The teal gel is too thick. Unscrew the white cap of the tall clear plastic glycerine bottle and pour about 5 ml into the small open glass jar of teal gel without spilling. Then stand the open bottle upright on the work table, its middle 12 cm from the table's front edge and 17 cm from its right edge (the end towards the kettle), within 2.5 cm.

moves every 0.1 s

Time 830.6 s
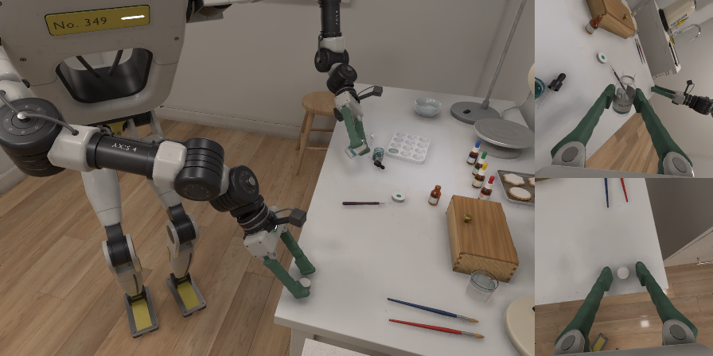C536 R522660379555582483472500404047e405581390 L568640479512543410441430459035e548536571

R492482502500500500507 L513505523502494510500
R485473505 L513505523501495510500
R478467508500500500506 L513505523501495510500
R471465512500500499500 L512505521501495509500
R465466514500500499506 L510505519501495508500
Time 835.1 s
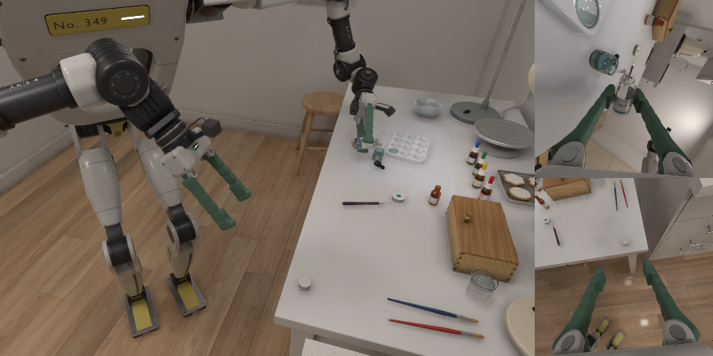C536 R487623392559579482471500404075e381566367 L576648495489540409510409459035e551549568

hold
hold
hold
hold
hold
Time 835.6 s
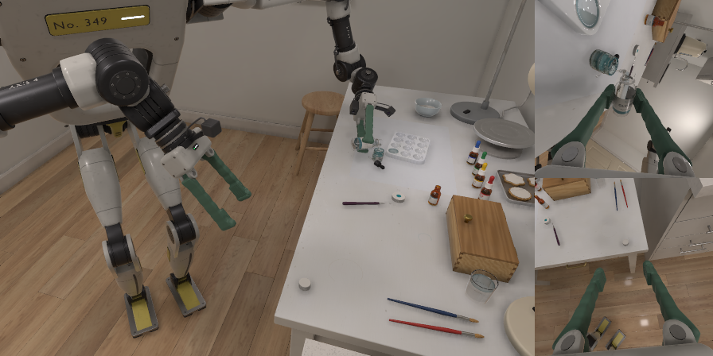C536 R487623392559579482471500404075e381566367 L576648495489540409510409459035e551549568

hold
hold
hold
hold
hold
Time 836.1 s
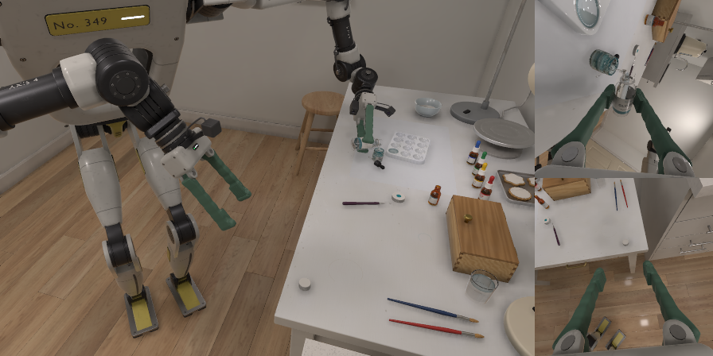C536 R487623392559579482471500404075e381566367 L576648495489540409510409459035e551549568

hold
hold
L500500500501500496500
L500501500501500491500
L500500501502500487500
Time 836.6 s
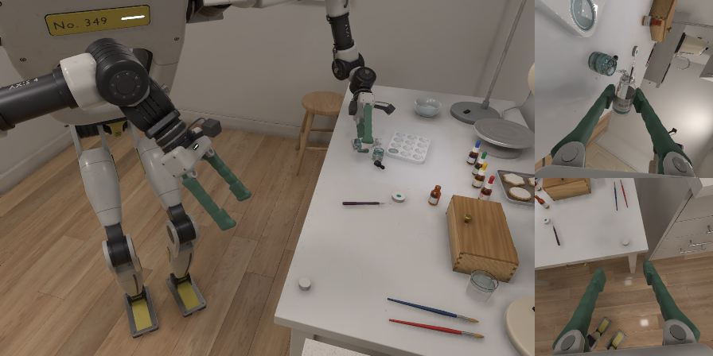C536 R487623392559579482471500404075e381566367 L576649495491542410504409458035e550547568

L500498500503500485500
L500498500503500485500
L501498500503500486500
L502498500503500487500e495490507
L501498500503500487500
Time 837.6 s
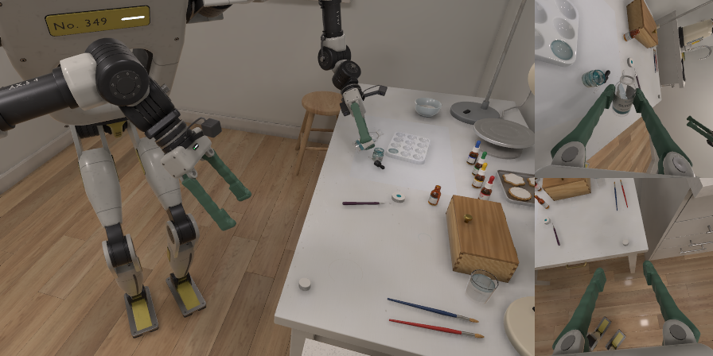C536 R487623392559579482471500404075e381566367 L577647496517549414457426449035e547537572

hold
L500500499500500500500
hold
hold
hold
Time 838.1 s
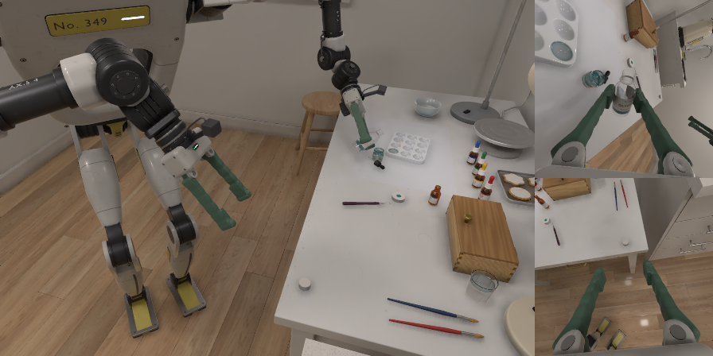C536 R487623392559579482471500404075e381566367 L577647496517549414456426449035e547537572

hold
hold
hold
hold
hold
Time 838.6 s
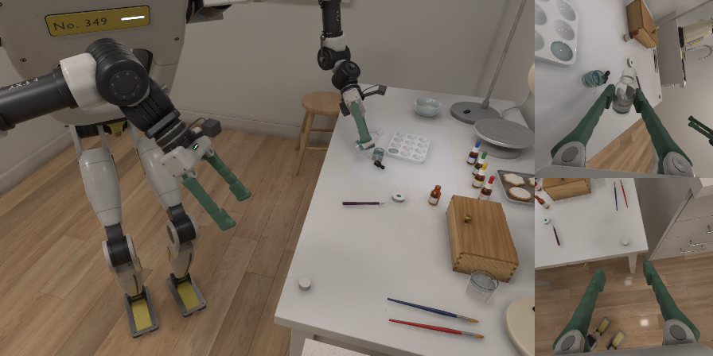C536 R487623392559579482471500404075e381566367 L577647496517549414456426449035e547537572

hold
hold
hold
L498498492500501497500
L495495482500502495500
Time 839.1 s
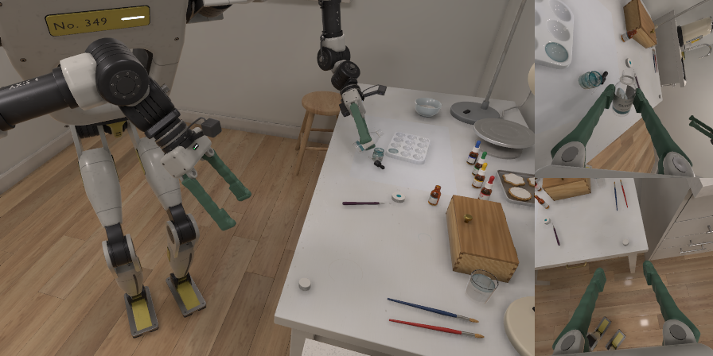C536 R487623392559579482471500404075e381566367 L577646494518548414455426450035e547537572

L491492470500503492500
L488488460500504490500
L486488454500504489500
L486487452500505488500
L486488452499505487500
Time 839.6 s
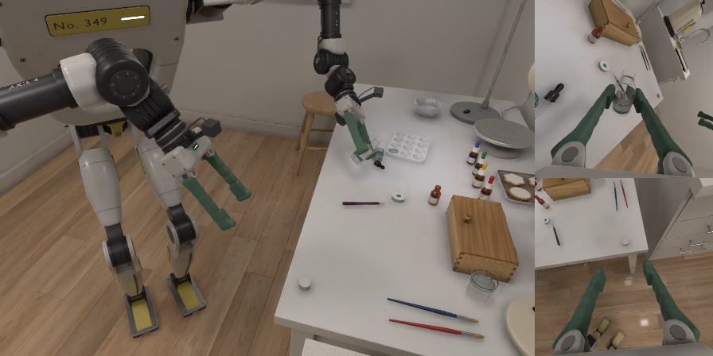C536 R487623392559579482471500404075e381566367 L570640470521544412436438454035e548538571

L486490452499505487500
L485492451500505487500
L485493451500505488500
L485494451500505488500
L485496450500506487500
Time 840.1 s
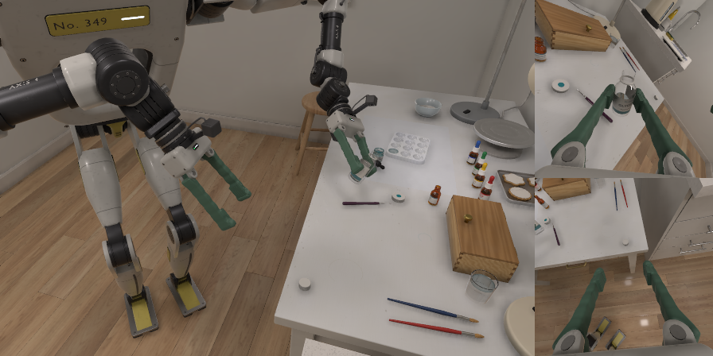C536 R487623392559579482471500404075e381566367 L562636442522538410419456462035e552550564

L485498451499506487500
L486500451499505487500
L486502451500504487500
L485502450500505487500e505533466
L484504451500505487500e504531463
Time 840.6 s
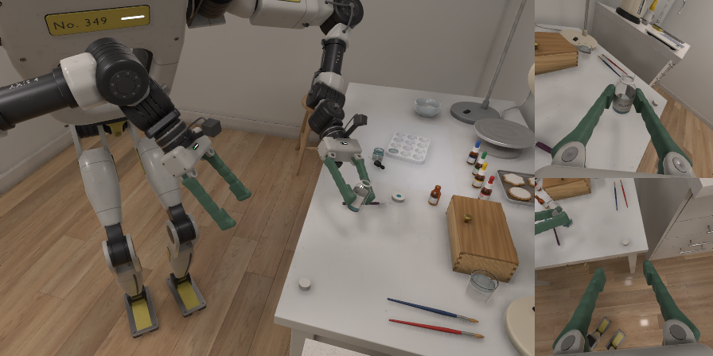C536 R487623392559579482471500404075e381566367 L555637417521532408408476470035e556569549

R500500500 L485504451499505488500
L485505451500505488500
L486506453500505488500
L488517464500503490500
L492527477500502493500
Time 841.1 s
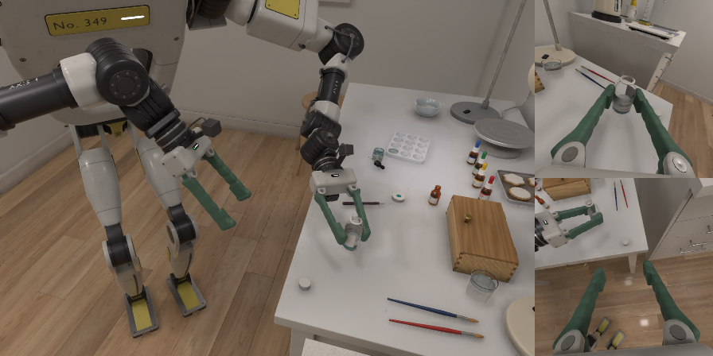C536 R487623392559579482471500404075e381566367 L547641392520527406402497479035e555585529

L496530489
L499528498
L500521501
L500513501500500500500
hold
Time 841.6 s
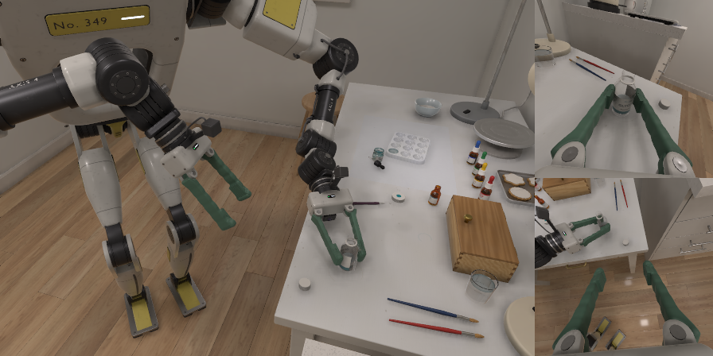C536 R487623392559579482471500404075e381566367 L546654389520526406402500480035e551594524

hold
L500502501
hold
hold
hold
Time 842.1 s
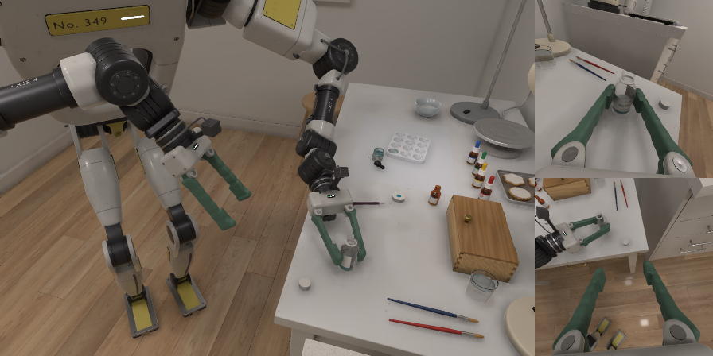C536 R487623392559579482471500404075e381566367 L546654389520526406402500480035e551594524

hold
hold
hold
L500500500
hold
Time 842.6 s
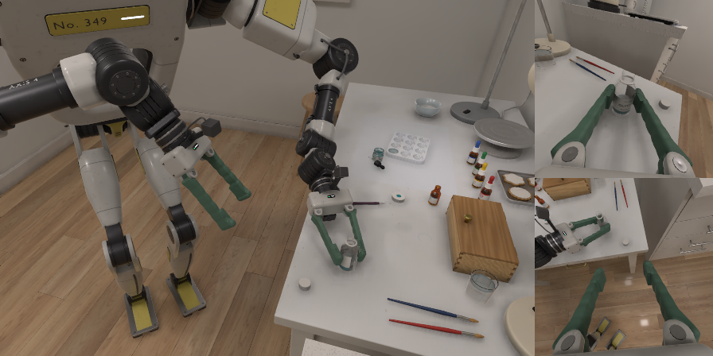C536 R487623392559579482471500404075e381566367 L546654389520527406402500480035e551594524

hold
hold
hold
L500500500500500500527
hold
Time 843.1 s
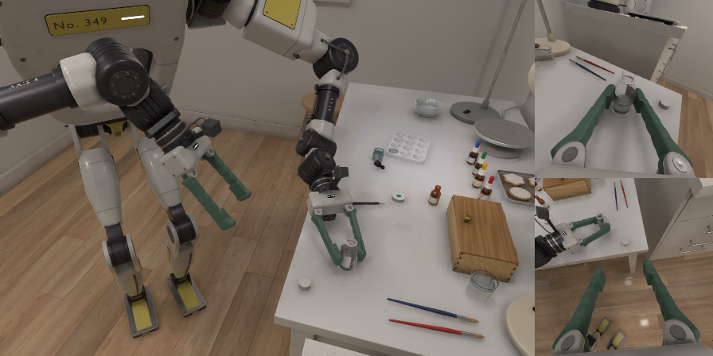C536 R487623392559579482471500404075e381566367 L546654389520527406402500480037e551594524

hold
hold
hold
hold
L500499504500500500504
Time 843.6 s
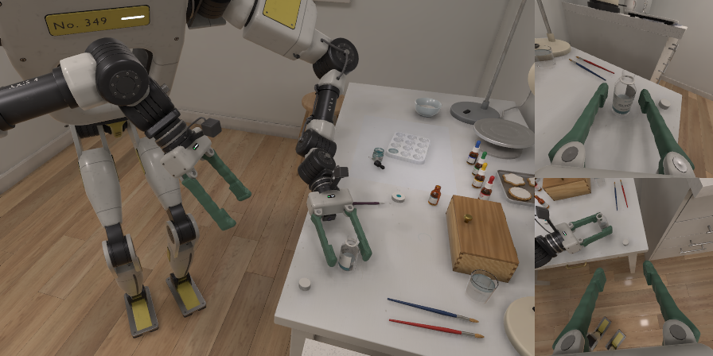C536 R487623392559579482471500404075e381566367 L546654389520527406402500480062e551594524

L498497511
L496494519500500500505
L494490526
L494485531502500501506
L493481532505500501500
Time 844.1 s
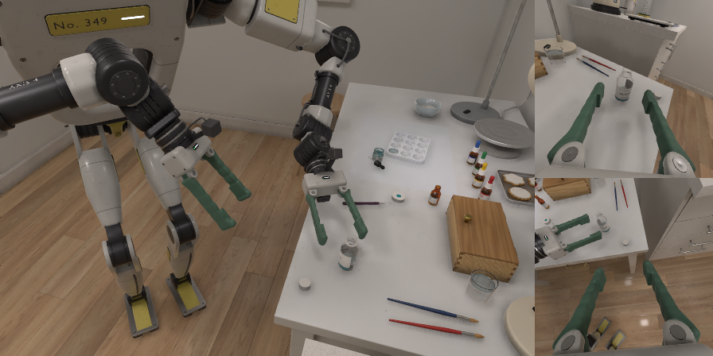C536 R487623392559579482471500404075e381566367 L544648402520529406402500479077e553588533

L493477532509500502504
L493471533512500503500
L494468532514501503504
L494469529514501503500
L495473525513501503500
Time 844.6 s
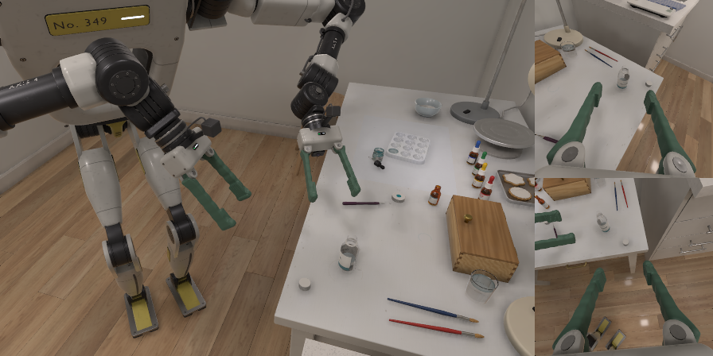C536 R487623392559579482471500404075e381566367 L540632419518551416402500479085e557565549

L497480519510500502500
L499488512506500502500
L500495505
L500499501501500500503
L500500500501500500503
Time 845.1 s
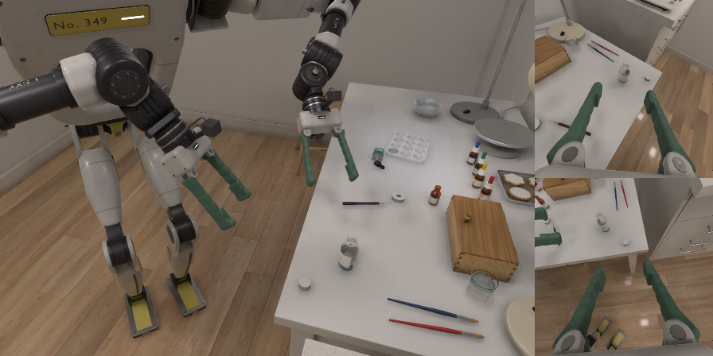C536 R487623392559579482471500404075e381566367 L539628424517557420402500479085e557557554

L500500499500500500503
L500500499500500500500
hold
L500500500
hold
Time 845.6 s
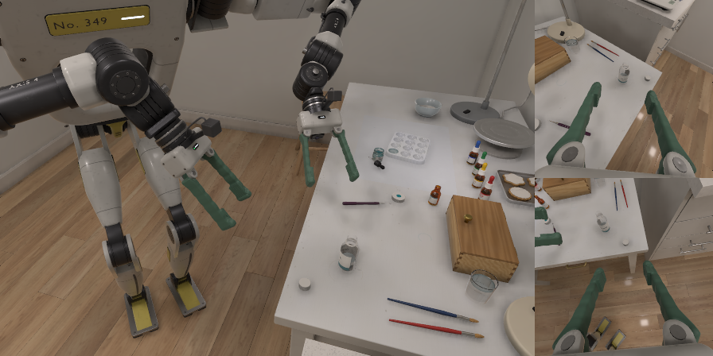C536 R487623392559579482471500404075e381566367 L539628424517557420402500479088e557557553

hold
hold
hold
hold
hold
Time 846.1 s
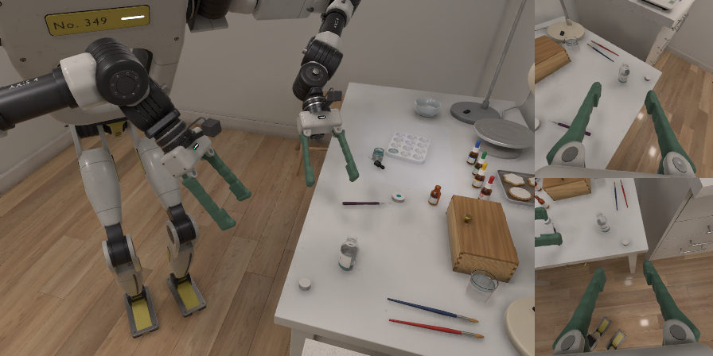C536 R487623392559579482471500404075e381566367 L539628424517557420402500479088e557557553

hold
hold
hold
hold
hold
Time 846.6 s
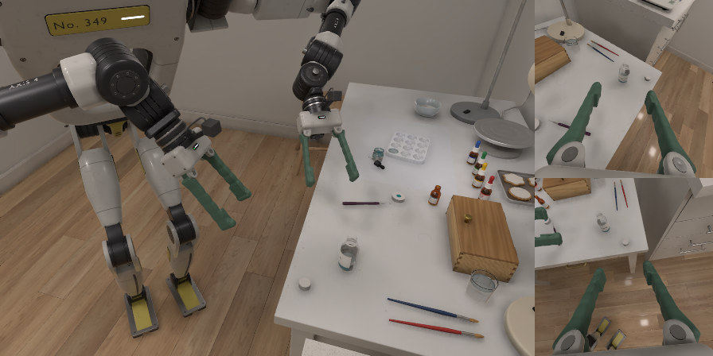C536 R487623392559579482471500404075e381566367 L539628424517557420402500479088e557557553

hold
hold
hold
hold
hold
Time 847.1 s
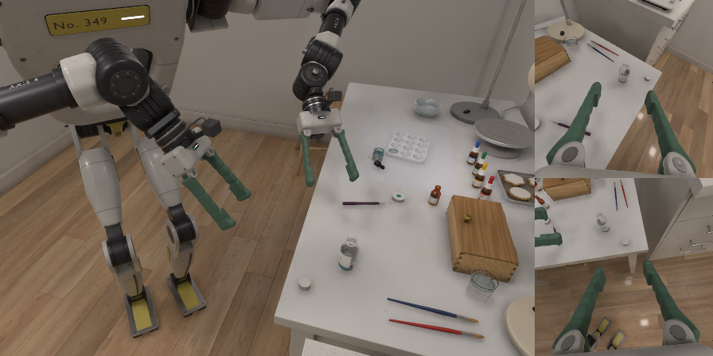C536 R487623392559579482471500404075e381566367 L539628424517557420402500479088e557557553

done
